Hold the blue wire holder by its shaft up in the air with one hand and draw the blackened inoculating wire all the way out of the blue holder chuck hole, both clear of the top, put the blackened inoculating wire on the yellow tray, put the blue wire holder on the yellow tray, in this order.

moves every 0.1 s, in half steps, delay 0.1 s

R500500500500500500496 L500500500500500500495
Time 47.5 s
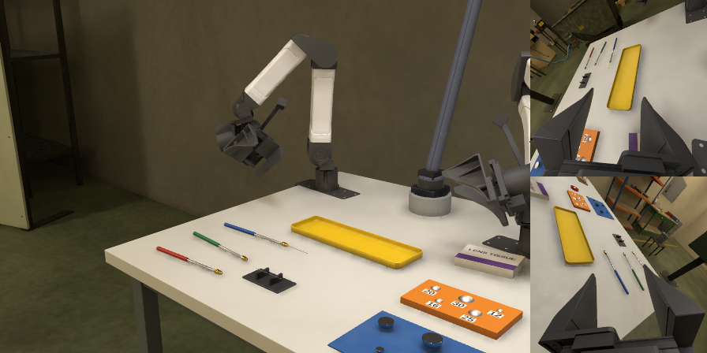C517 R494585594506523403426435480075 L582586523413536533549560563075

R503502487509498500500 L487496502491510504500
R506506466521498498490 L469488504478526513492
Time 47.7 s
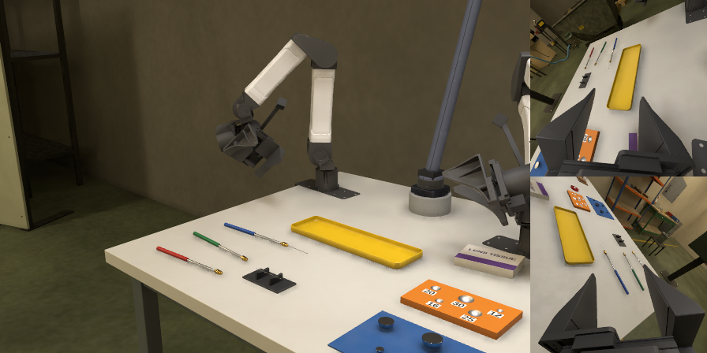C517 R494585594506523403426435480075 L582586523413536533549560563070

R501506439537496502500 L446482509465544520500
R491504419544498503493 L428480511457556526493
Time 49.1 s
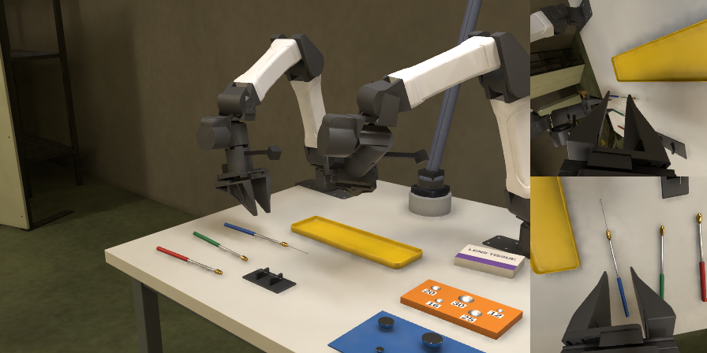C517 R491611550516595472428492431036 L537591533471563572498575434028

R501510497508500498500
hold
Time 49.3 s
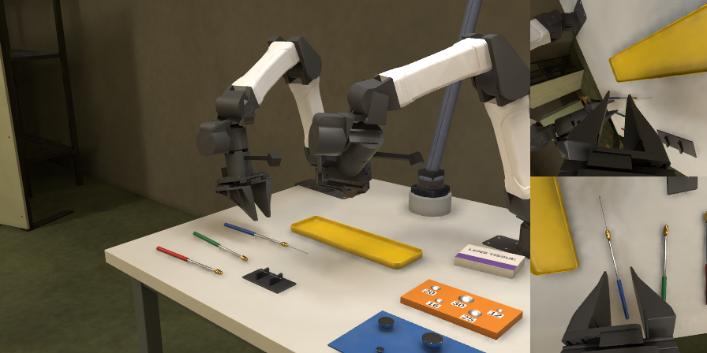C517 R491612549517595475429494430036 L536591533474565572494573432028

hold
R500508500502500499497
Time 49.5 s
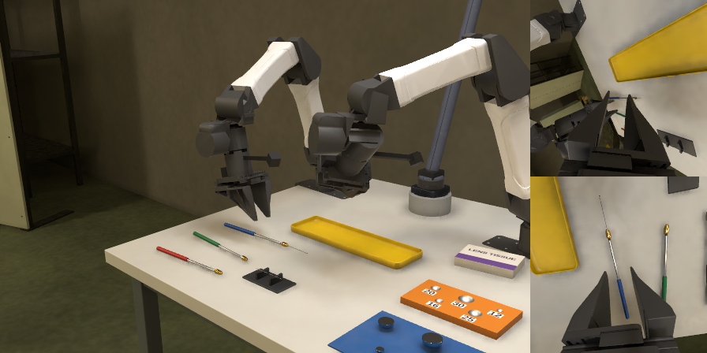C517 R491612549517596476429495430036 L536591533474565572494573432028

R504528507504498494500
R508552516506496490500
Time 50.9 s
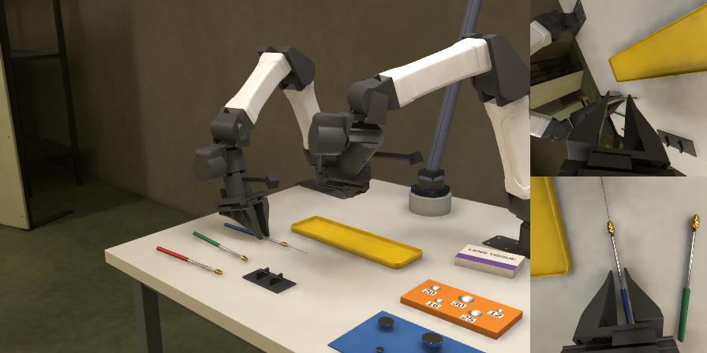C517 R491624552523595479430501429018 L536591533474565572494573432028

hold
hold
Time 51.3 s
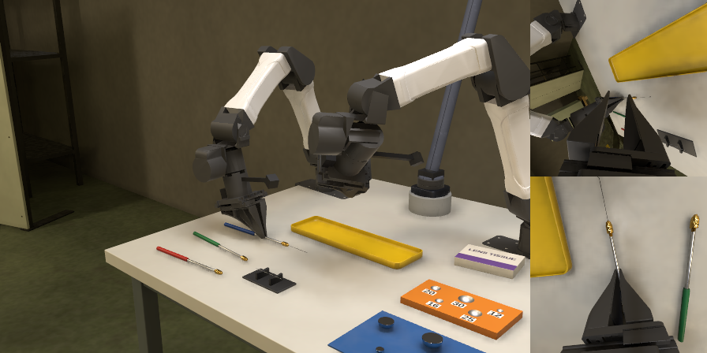C517 R491624552523595479430501429004 L536591533474565572494573432028

R498438496481488512500
R501432497466474517500
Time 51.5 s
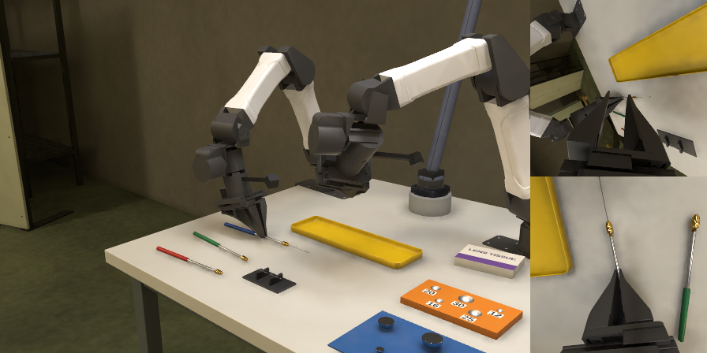C517 R492624552524595479430501428004 L536591533474565572494573432028

R509436496453464519500
R511440495449462519500
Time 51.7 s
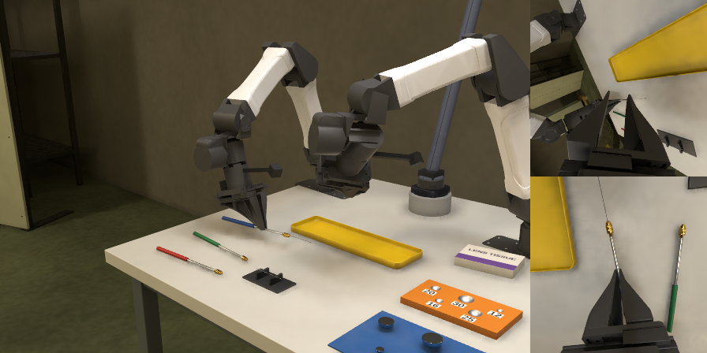C517 R492617551520594472436491424004 L536591533474565572494573432028

R512440492447462519500
R516444492447462519500
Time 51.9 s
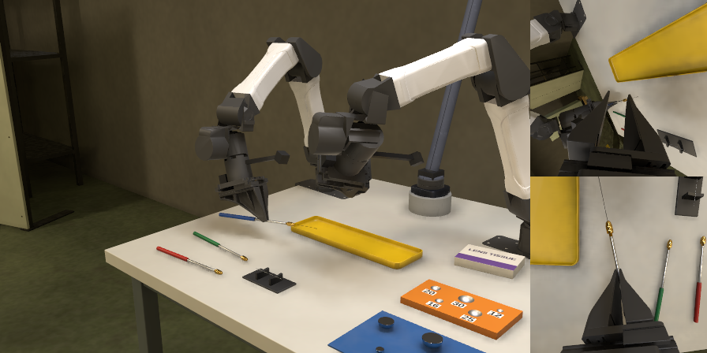C517 R493612551520589460447475419004 L536591533474565572494573432028

R525448492447462519500 L487506509499502498500
R533454490448462521500 L465508524500502496500
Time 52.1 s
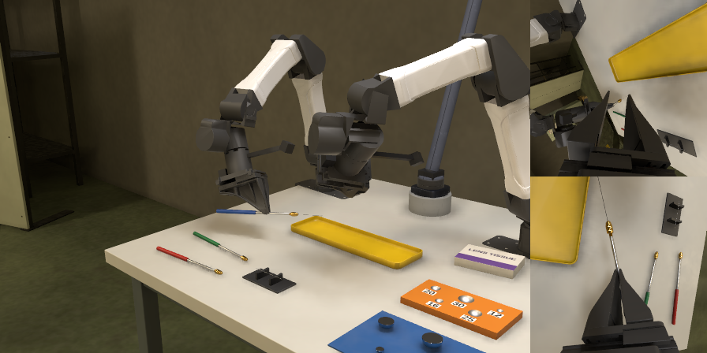C517 R494608550520583448459459418004 L536591533474565572494573432028

R537460489452464519500 L452510537499502494500
R533470490457468517500 L452512544499504494500
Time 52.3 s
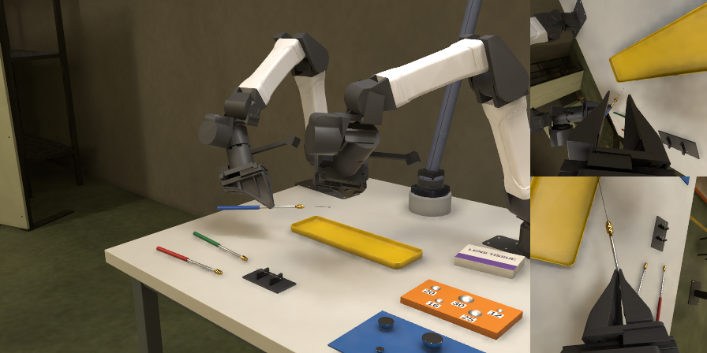C517 R497604549522575438472444422004 L534591534475565572495573432028

R528478493468476511500 L464512536499504494500
R519486497481486507500 L477510520
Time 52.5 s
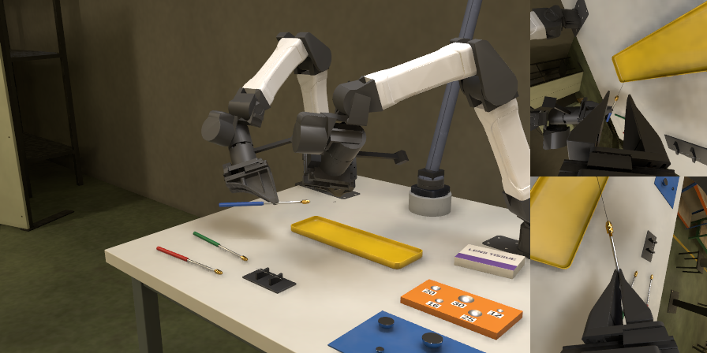C517 R500602548525568431483433428004 L530592539477565573495574433028

hold
R508490498
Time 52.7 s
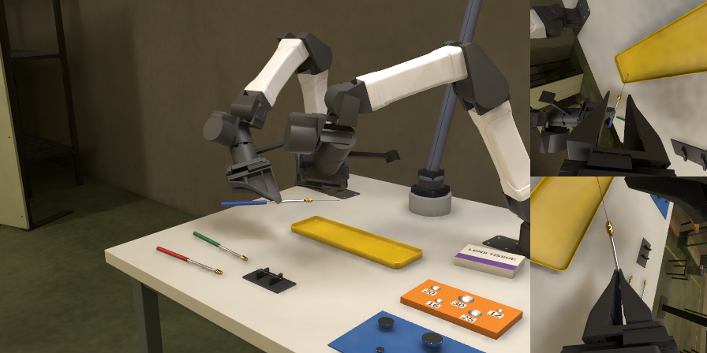C517 R501601548527565428487429431004 L527593541478565573496574433028

hold
L494504501499500498497
L489512505500504500500
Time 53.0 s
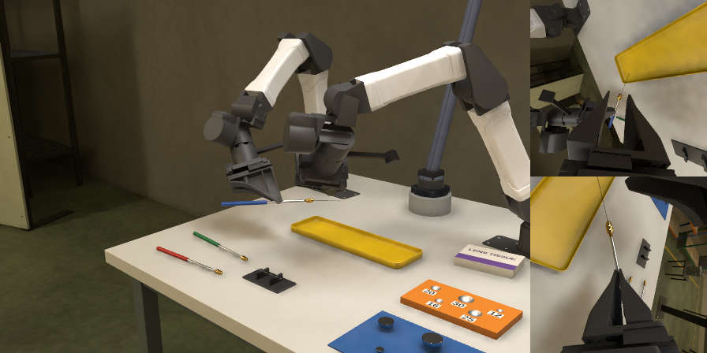C517 R501601548527565428488429431004 L527593541478565573496574433028

L483524511500508504500
L487536518502510504500
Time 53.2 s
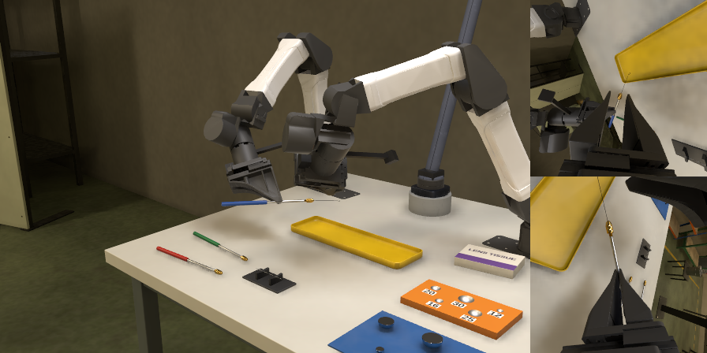C517 R501601548527565428488429431004 L527593541479565573495574433025

L494544523502510499497
L500542527503506496500
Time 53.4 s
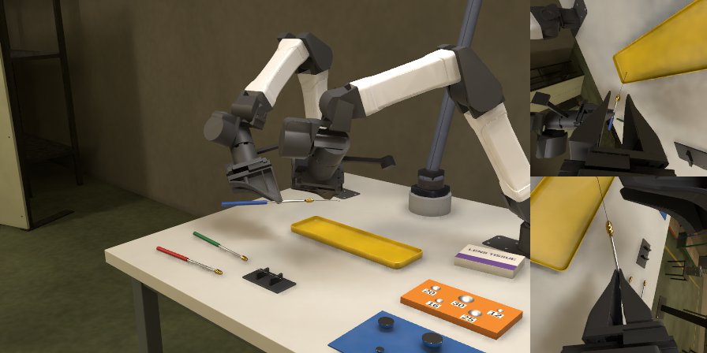C517 R501601548527565428488429431004 L526595542480565573493574433025

L503538525
L503530521502500495500
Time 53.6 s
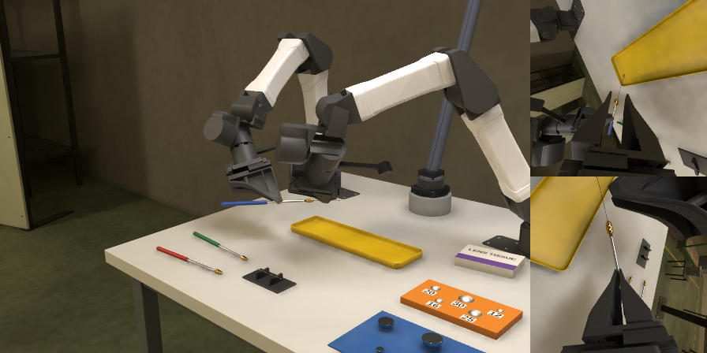C517 R501601548527565428488429431004 L525599544481565574491574433022

L502520513502500495500
hold
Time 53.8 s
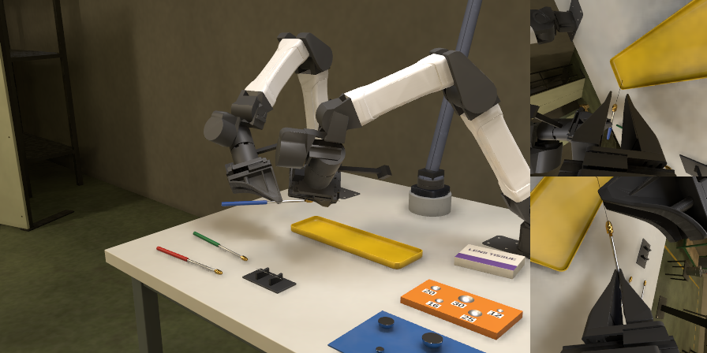C517 R501601548527565428488429431004 L525601545482565574491574433022

hold
L503510505501500497478
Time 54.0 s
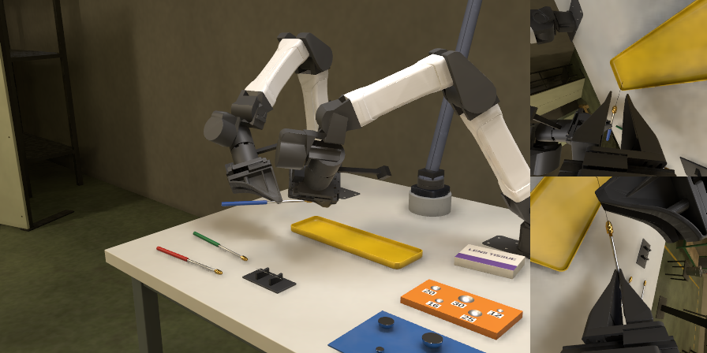C517 R501601548527565428488429431004 L525601546482565574492574433022

hold
hold
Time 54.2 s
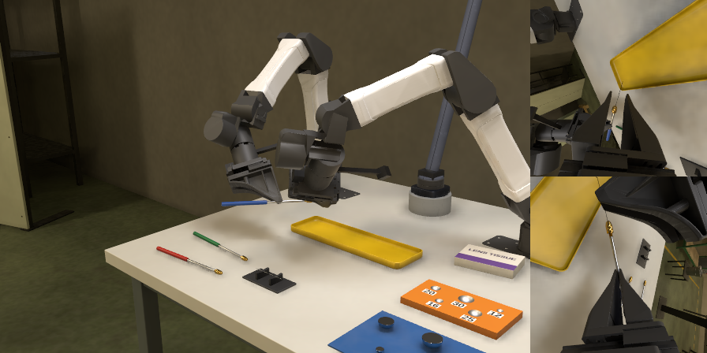C517 R501601548527565428488429431004 L525601546482565574492574433020

hold
hold
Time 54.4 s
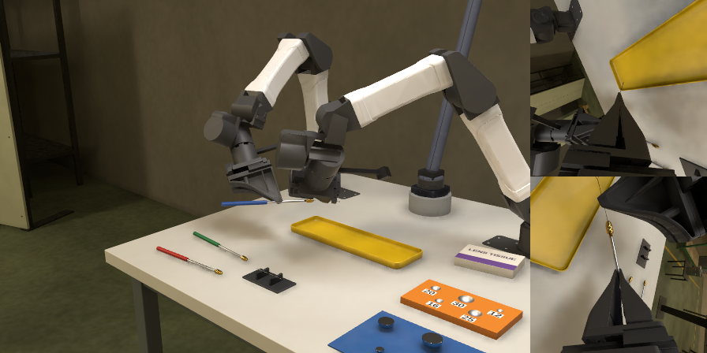C517 R501601548527565428488429431004 L525602546482565574492574433000

L506502504
L512494501501500502500
L520490499500500504500
L526490498500502504500
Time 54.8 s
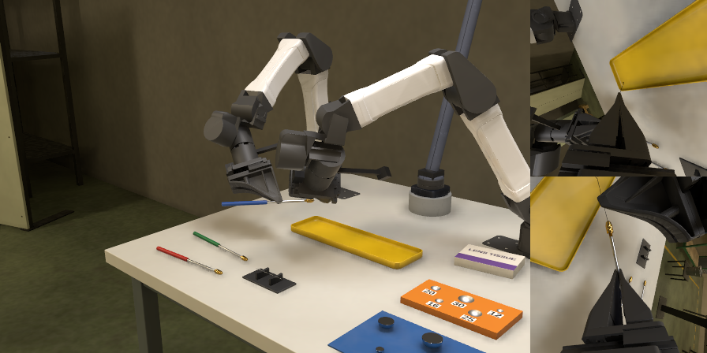C517 R501601548527565428488429431004 L525602546482565574492574433000

L529488499
L531488496
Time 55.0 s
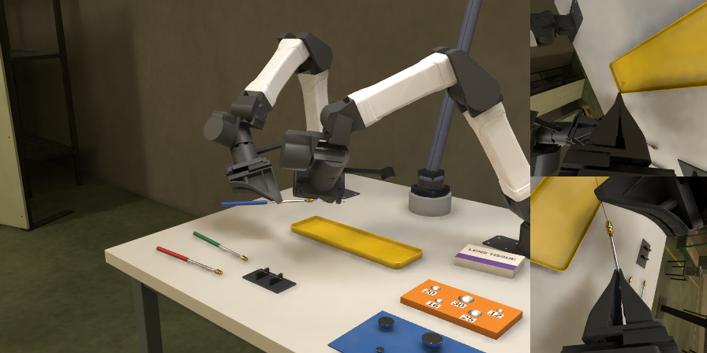C517 R501601548527565428488429431004 L528602546482565574492574433000

L531488496
L527490496
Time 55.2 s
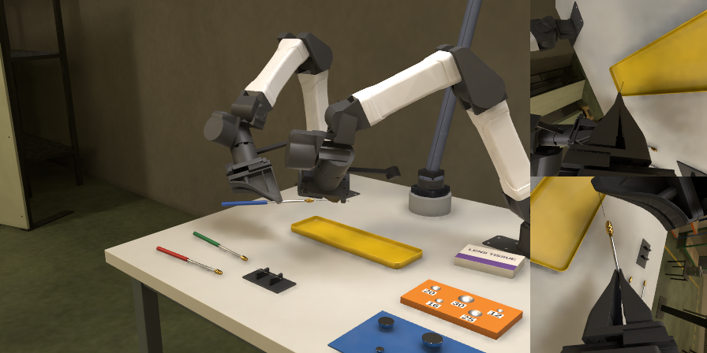C517 R501601548527565428488429431004 L531601546482565574491574433000

L517494498
L510494497
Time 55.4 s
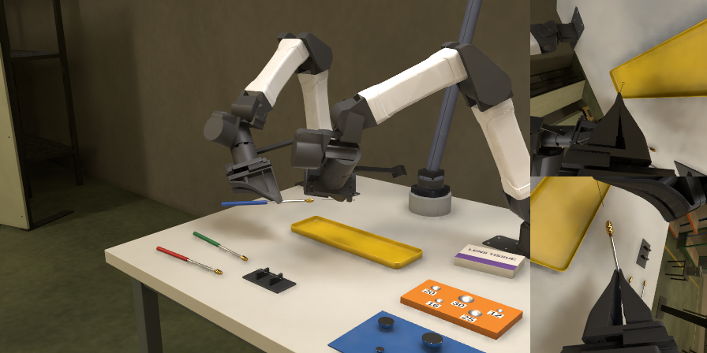C517 R501601548527565428488429431004 L533601545482565574491574433000

hold
hold
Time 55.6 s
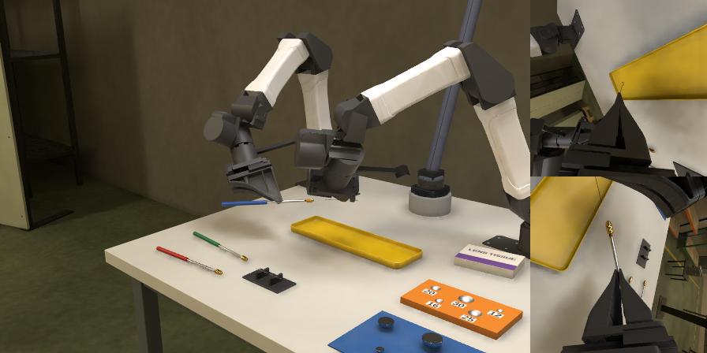C517 R501601548527565428488429431004 L534601545482565574491574433000

L501492497500502504500
L509494491490510507500
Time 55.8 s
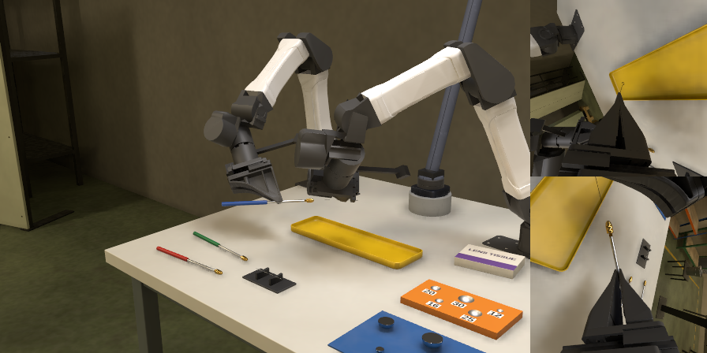C517 R501601548527565428488429431004 L534601545482565574491574433000

L520498481479520508500
L528504471468530511500
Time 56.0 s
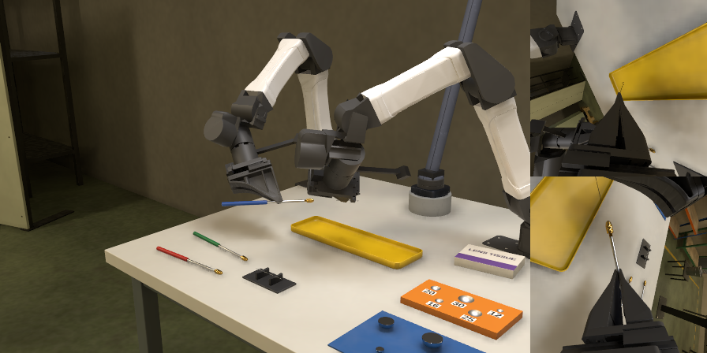C517 R501601548527565428488429431004 L535602545484566574489573433000

L535512467461538512500
L545526469460540509500
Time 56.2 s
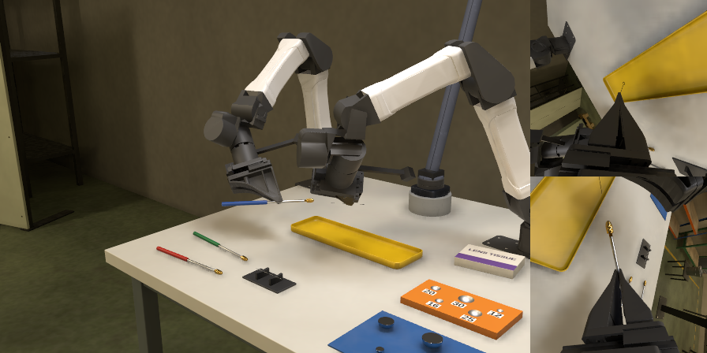C517 R501601548527565428488429431004 L537602543487570570485568429000

L550534471461540506500
L544538476463538507500
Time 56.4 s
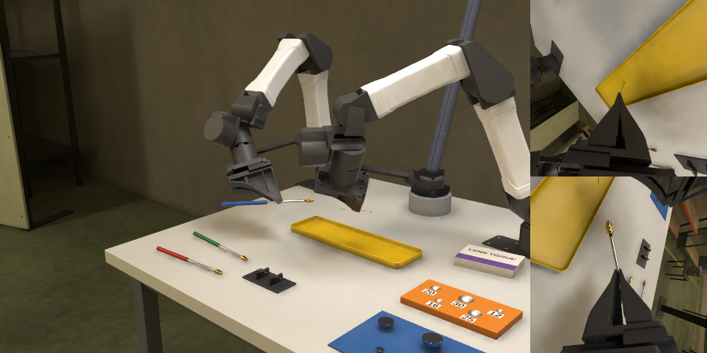C517 R501601548527565428488429431004 L542606539495580560471556422000

L537538480465534506500
L525536483470530506500
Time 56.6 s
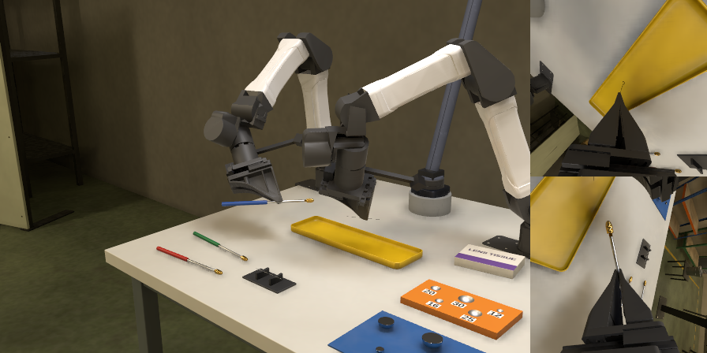C517 R501601548527565428488429431004 L545609537499585552463548421000

L518534487474526506500
L513538489482518504500
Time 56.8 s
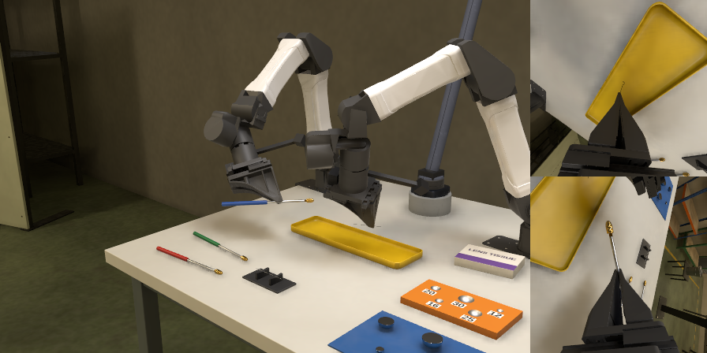C517 R501601548527565428488429431004 L548613536503590543454539420000

L512542492489512501500
L508540494
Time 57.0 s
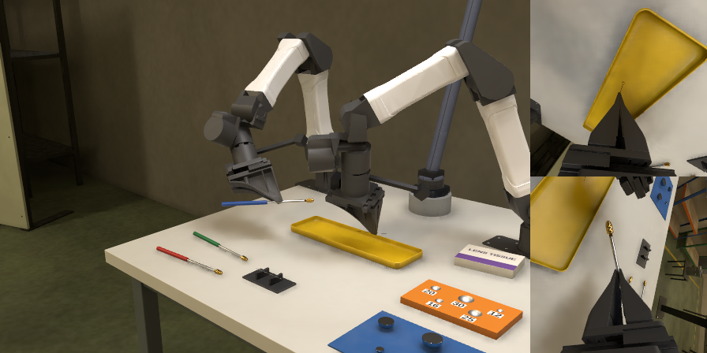C517 R501601548527565428488429431004 L549617534505593536448533421000

L505536497499504498500
L506530499
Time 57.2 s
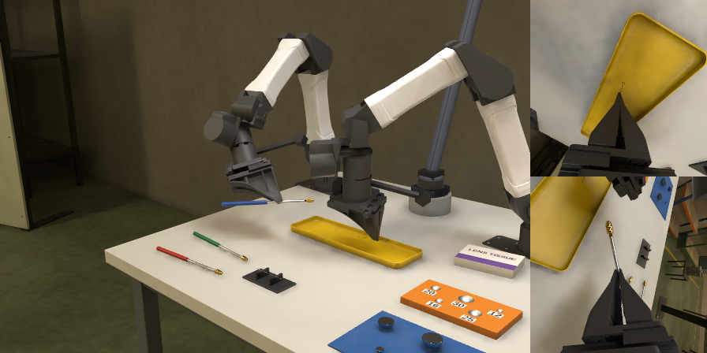C517 R501601548527565428488429431004 L550620533505594533445530422000

hold
hold
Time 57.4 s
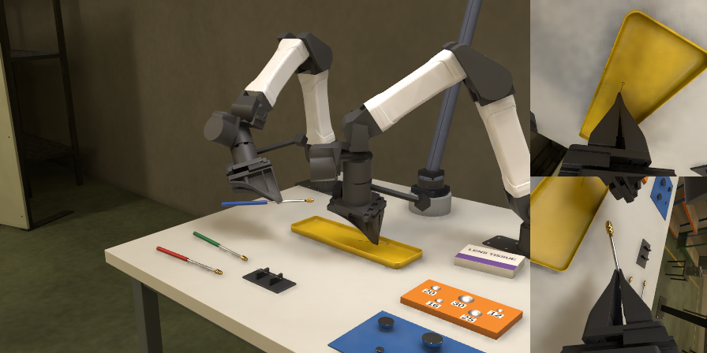C517 R501601548527565428488429431004 L550622533505594533445530422000

hold
L504510500498500496514
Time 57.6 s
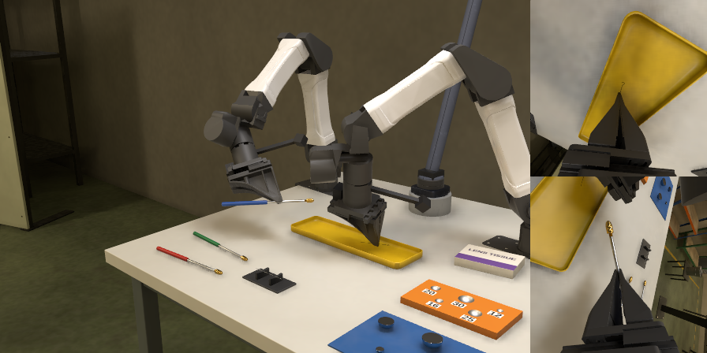C517 R501601548527565428488429431004 L550623533505594533445530422000

hold
hold
